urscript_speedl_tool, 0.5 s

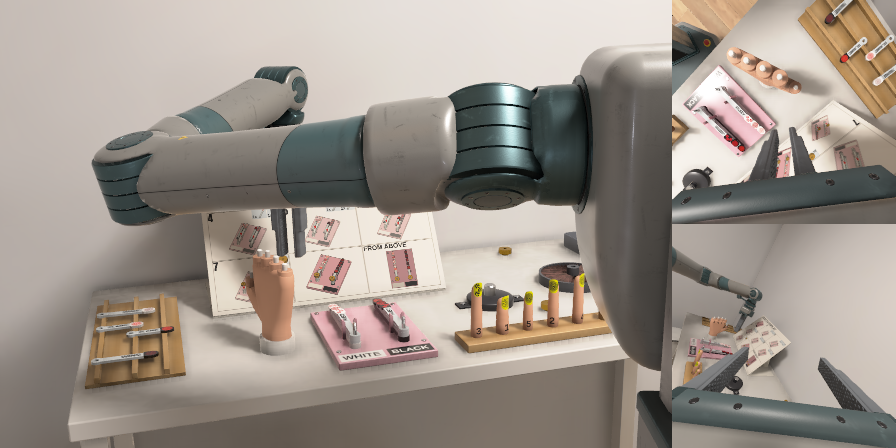R 517 156 1238, -90 7 44, 38 -40 84, 128. L -89 373 1248, 1 100 0, -93 1 35, 20. Camera 498, -1 26 97, 100 4 0

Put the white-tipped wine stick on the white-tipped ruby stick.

speedl(in_tool([0.000, 0.000, 0.000, 0.00, 0.00, 0.00]), a=5) # right
rq_move(0) # right
speedl(in_tool([0.054, 0.211, -0.040, 0.00, 0.00, 0.67]), a=5) # left
rq_move(215) # left
